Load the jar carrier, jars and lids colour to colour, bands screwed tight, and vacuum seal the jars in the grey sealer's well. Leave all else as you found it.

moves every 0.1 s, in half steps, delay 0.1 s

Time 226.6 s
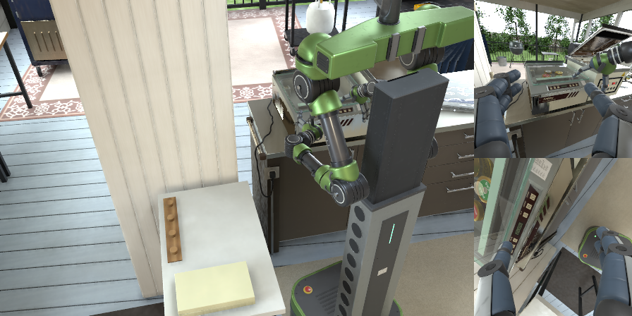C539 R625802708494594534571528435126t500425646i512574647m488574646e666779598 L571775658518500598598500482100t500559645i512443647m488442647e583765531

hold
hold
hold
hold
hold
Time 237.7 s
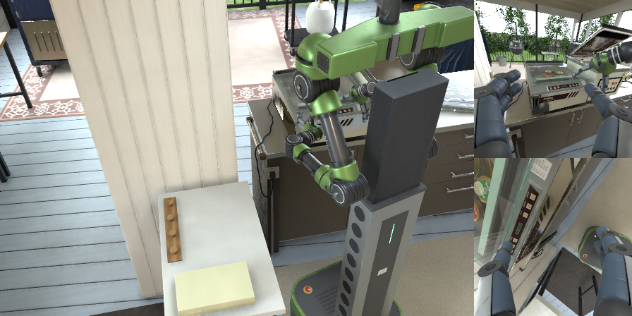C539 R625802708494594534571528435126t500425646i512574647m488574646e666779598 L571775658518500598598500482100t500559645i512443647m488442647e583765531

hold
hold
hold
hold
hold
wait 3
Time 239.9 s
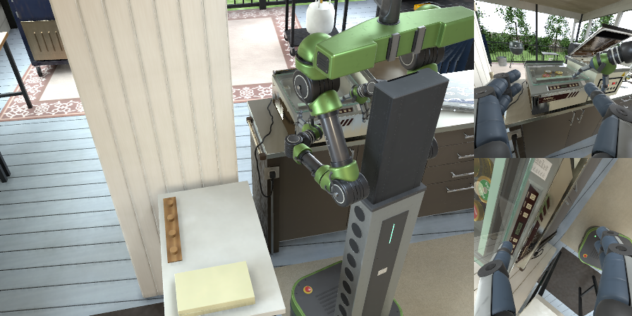C539 R625802708494594534571528435126t500425646i512574647m488574646e666779598 L571775658518500598598500482100t500559645i512443647m488442647e583765531

hold
hold
hold
hold
hold
hold
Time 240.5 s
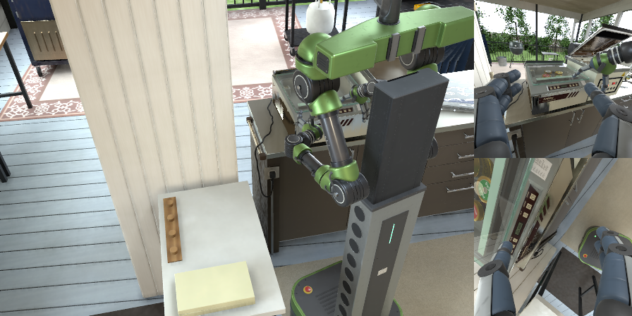C539 R625802708494594534571528435126t500425646i512574647m488574646e666779598 L571775658518500598598500482100t500559645i512443647m488442647e583765531

hold
hold
hold
hold
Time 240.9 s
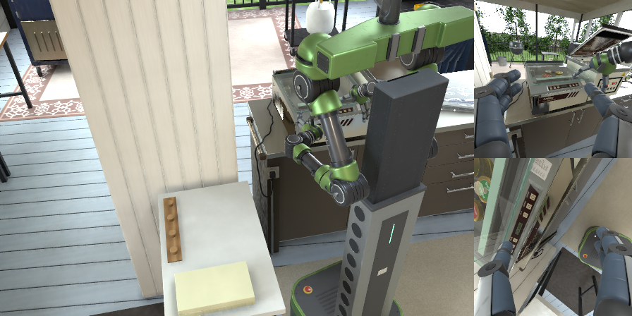C539 R625802708494594534571528435126t500425646i512574647m488574646e666779598 L571775658518500598598500482100t500559645i512443647m488442647e583765531

hold
hold
hold
hold
hold
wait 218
done
